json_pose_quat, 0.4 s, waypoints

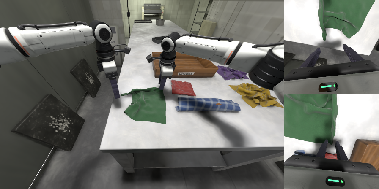R 609 -118 56, 17 -1 -98, 98 0 17, 34. L 530 142 94, 0 0 -100, -94 -35 0, 100. Base. Head 0 45. Camera 152 0 430, 71 0 -71, 0 -100 0
{"right": {"position": [0.609, -0.118, 0.056], "rotation": [0.066, 0.704, 0.705, 0.058], "gripper": 0.034}, "left": {"position": [0.530, 0.142, 0.094], "rotation": [0.002, -0.822, 0.570, 0.001], "gripper": 0.100}, "base": [0.000, 0.000, 0.000], "head": [-0.001, 0.783]}

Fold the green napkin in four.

{"right": {"position": [0.464, -0.145, 0.085], "rotation": [0.016, 0.706, 0.708, 0.009]}, "head": [-0.003, 0.783]}
